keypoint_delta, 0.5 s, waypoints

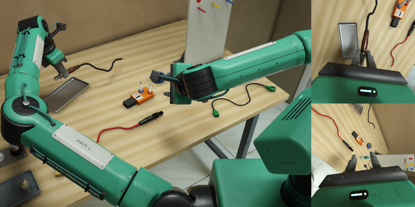R 40 618 742, -32 63 71, 2 -74 67, 42. L -333 708 917, 22 96 18, 71 -3 -70, 20. Camera 1673, 0 68 73, 100 0 0

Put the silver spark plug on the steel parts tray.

R499501499501499502501498502 L478587526464501537484498498
